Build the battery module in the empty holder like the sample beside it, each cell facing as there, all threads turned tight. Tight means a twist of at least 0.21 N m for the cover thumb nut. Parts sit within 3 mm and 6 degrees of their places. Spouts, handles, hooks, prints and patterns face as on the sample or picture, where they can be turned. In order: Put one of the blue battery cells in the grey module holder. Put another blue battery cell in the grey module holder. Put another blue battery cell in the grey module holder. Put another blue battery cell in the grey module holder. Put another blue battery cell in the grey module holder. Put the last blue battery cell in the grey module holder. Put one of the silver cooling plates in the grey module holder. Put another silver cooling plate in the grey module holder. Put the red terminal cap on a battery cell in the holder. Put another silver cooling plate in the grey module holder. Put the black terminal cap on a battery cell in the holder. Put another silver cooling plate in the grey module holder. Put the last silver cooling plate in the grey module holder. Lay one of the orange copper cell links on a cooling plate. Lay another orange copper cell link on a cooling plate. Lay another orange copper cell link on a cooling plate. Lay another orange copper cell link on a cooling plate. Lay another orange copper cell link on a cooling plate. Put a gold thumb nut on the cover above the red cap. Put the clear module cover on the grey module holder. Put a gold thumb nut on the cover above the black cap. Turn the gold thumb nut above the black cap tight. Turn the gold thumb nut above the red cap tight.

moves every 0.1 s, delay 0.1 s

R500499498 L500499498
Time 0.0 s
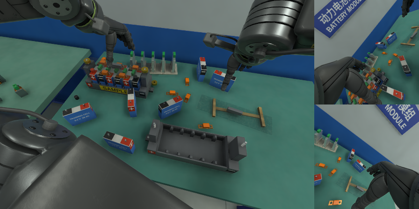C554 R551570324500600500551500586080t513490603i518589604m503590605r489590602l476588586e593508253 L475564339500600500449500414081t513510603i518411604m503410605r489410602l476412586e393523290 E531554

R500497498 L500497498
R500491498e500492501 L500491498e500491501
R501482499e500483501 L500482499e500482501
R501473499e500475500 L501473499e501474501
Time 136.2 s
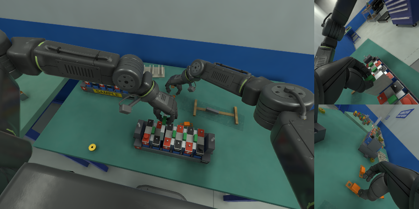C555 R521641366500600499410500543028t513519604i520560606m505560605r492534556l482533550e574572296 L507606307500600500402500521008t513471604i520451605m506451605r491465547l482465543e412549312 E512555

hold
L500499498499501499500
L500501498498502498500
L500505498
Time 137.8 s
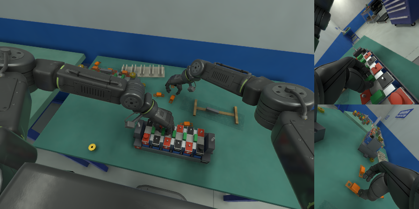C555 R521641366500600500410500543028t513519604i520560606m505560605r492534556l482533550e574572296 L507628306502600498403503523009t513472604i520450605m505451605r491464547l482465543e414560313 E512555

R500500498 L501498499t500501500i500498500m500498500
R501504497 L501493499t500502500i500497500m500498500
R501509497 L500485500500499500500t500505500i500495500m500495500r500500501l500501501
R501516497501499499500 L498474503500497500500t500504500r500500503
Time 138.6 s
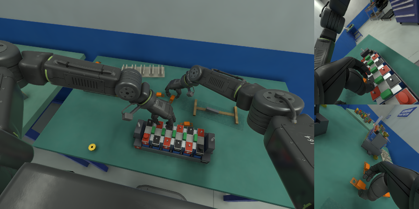C555 R522649366501600500409500542028t513519604i520560606m505560605r492534556l482533550e572577295 L505618311502600499401502513024t513479605i520443605m506443605r492467552l482467546e411555312 E512555

Rt500505500i500493500 L488497531500478500500r500500502l500499503
Rt500505500i500493500m500494500 L488498531500477500500l500499502e492496494
Rt500504500i500493500m500494500 L488499531500477501500l500500501
Rt500499500i500498499m500494500 L487498531500477501500
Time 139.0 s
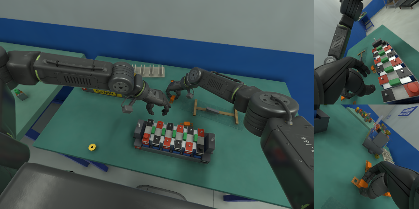C555 R522651366501600500409500542016t513524605i520552606m506553606r492534556l482533550e570579295 L501617322502600498401502486028t513481605i520441605m506440605r492467555l482467550e407555309 E512555

Rt500504499i500497499m500498499 L487498531500478501500
Rt501510497i499495498m499498498r500500498l500500499 L487498531500477501500
R500498499t502516495i499493498m499496497l500500498 L488498531501477501500
R500493499r500500497 L488498531501477501500
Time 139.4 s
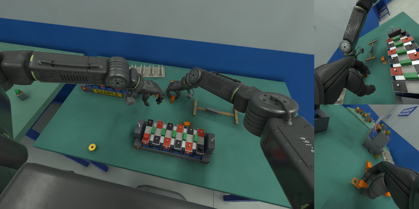C555 R522651366501600500409500542014t513524604i520551606m505551605r492534555l482533549e570579295 L496617333501600498409500459028t513481605i520441605m505440605r492467555l482467550e404554307 E512555

R500484498i499492497m500494497l501500498 L488498531501478501500
R500470493500503500500r500500498l501500498e520477502 L488498531500478501500
R498459487500506500500r500500498e530463501 L488498531500477500500
R496461476500513500500r500500498l500500498e534451500 L488497531501477500500
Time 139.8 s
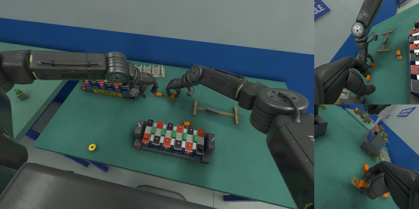C555 R521645365501600501410501544013t513525604i520551605m505551605r492534552l483533547e573576295 L492616344501600498423500436028t513481605i520441605m505440605r492467555l482467550e404555307 E512555

R492469466500518500500 L488498530501477501500
R491477460500521501500r500500498l500500498 L488497529501478501500
R491481458499521501500e506444500 L488498529501479501500
R492483456498521501500e510468496 L488498529501479501500
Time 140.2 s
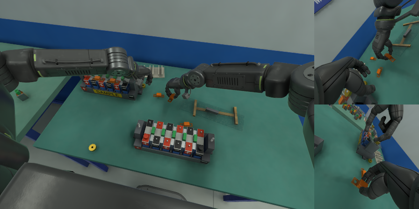C555 R519635355501600502421500562013t513525604i520551605m505551605r492533550l482533545e583556295 L487616356501600499443499418029t513481605i520441605m505440605r492467555l482467550e405556308 E512555

R490483456499522501500r500501498l500501499e521495490 L488498530501478501500
R490481457500523501500e523510489 L489497530501477501500e512498508
R491481459501524501500e517513492 L489498530501477500500
R490480459500524500500e508508496 L489497529501479500500
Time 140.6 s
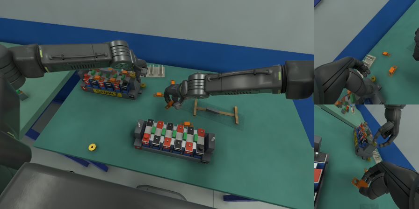C555 R515628340501600500440500580013t513525604i520550605m505551605r492534548l482534544e589549293 L483615367500600499467499406029t513481605i520441605m505440605r492467555l482467550e408556310 E512555

R490481459500524500500e500504500 L489498527500480500500
R489483459500524500500r499501499l500501499e493501504 L491499522500484501500
R490485459500523500500e486497507 L494498515501489501500
R490489458500523500500e478490511 L497499508501494501500
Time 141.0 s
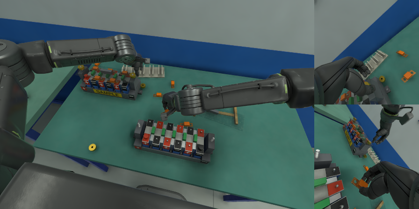C555 R512622326500600501466499594013t513525604i520550605m505551605r492535547l482535543e591551292 L479615376500600499489499401029t513481605i520441605m505440605r492467555l482467550e412556313 E512555

R491493458500523500500e469484514
R490497458500523500500e459481515
R489499458499523500500e446468515
R490501460499522499500e434457511
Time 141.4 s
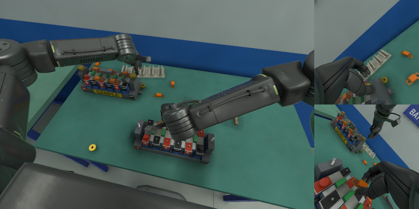C555 R508620312499600501493499600013t513525604i520550605m505551605r491535547l482535543e581547296 L478615378500600500493500400029t513481605i520441605m505440605r492467555l482467550e414555314 E512555

R492500464499521499500e431452505
R496504472499516499500e443467500 L500499498
R498507481499511499500e464484500
R500507490e481496500
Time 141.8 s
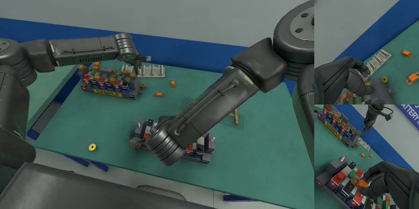C555 R506620300500600501516499599013t513525604i520550605m505551605r491535547l482535543e560533299 L479615378500600500493500400029t513481605i520441605m505440605r492467555l482467550e414556314 E512555

hold
hold
hold
hold
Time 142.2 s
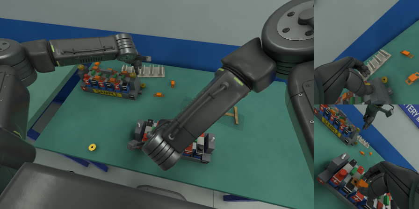C555 R506622299500600500519500598013t513525604i520550605m505551605r491535547l482535543e555532299 L479615378500600500493500400029t513481605i520441605m505440605r492467555l482467550e414556314 E512555

hold
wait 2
L502498499
hold
hold
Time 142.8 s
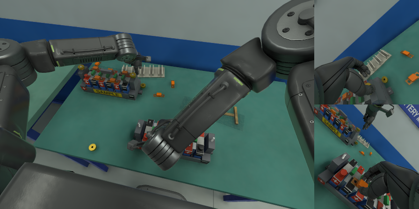C555 R506622299500600500519500598013t513525604i520550605m505551605r491535547l482535543e555532299 L479615378500600500493500400029t513481605i520441605m505440605r492467555l482467550e414556314 E512555

hold
R501500499501501500500 L496499499500498500500
R501500499501503501500e498499500 L491499501500495500500
R502500499502504502500e496497499 L480500504500489500500
R502501499 L471500506500484500500
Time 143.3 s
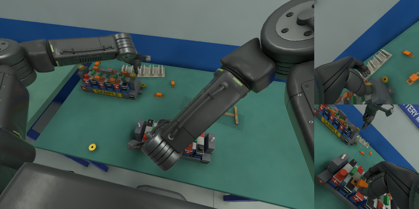C555 R506622299500600501520499598013t513525604i520550605m505551605r491535547l482535543e555532299 L477615378500600500495500400029t513481605i520441605m505440605r492467555l482467550e413556313 E512555

R501505499501502501500 L463500508500480500500
R501508499 L459499509500478500500
R501511499 L457500509500477500500
R501511499t501511497i499494498m500496498r500501500 L457500509501477501500e494500496
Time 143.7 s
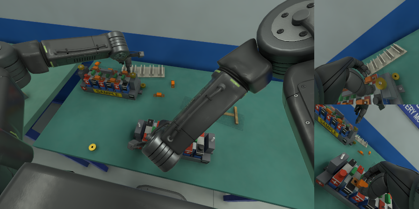C555 R506623299499600502523498597013t513525604i520550605m505551605r491535547l482535543e553533299 L466615381500600499517499401029t513481605i520441605m505440605r492467555l482467550e410556311 E512555

R501508499t500504499i500498499m500499499 L457499509501477501500e495498497
R501505498t500499500i500501500m500501500r500499500 L457499510501477501500e497497498
Rt500499500i500501500m500501500r500499500 L456499510500476500500e499498500
R501499499t500499500i500502500m500502500 L456499509500476500500e500492501
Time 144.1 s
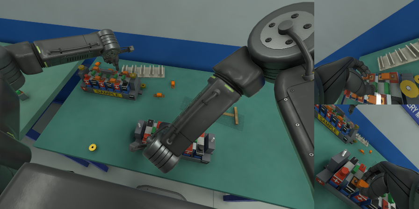C555 R506627299499600502523498597015t512524604i521551605m506552605r491535547l482535543e553535300 L450615385500600500543500410029t513481605i520441605m505440605r492467555l482467550e408556310 E512555

R501495499t500498500i500503500m500502500 L457500509500477500500e502490502
R501489500m500502500 L457499510500477501500e505487504
R502480505500499500500i500502500m500503500 L457499510500477501500
R504475512500498500500t500501500i500503500r500500503l500499501e524486496 L457498509501477501500e509492506
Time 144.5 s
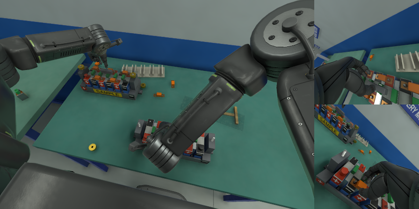C555 R506626299499600502523498597019t512522604i521554605m506554605r491535547l482535543e553534299 L435615388501600500567499426029t513481605i520441605m505440605r492467555l482467550e408553310 E512555

R508481524500496500500r500499503l501498504e530489495 L459499508501478500500e510493507
R512493536500495499500t500498500i499504500m500503500r500499506l500499503e532495496 L463498508501480500500e511494507
R515504546500493499500t500497500i499503500m500503500l500499505e527498496 L472498506500484500500
R515509550499492499500 L481499504500489501500
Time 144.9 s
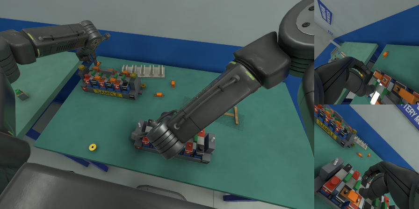C555 R508620306499600502519499598022t512522604i520557605m506557605r492534551l482534546e562530298 L420616392501600500584499446029t513481605i520441605m505440605r492467555l482467550e410550311 E512555

R515511548499493500500i500501500r500500502l501499503e527515499 L490499501
R513512543500494500500r500500502e530523500
R511511531500495500500e523527501
R508508520l500500501e516521500
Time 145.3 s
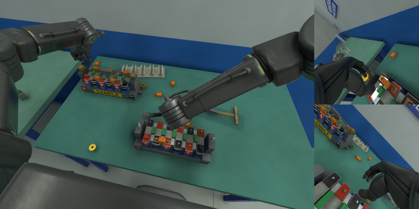C555 R513623323500600500511500599027t512519604i520559605m506559605r492533554l482533549e571534297 L415615393500600500589500455029t513481605i520441605m505440605r492467555l482467550e412550312 E512555

R505504509e509512500
R502502503
hold
hold
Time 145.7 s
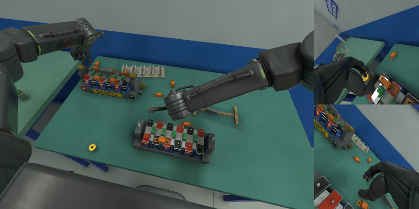C555 R515625329500600500508500600027t512519604i520559605m506559605r492533555l482533550e575539297 L414615393500600500589500455029t513481605i520441605m505440605r492467555l482467550e411550312 E512555

hold
hold
B506503500
B516508500
B528513500
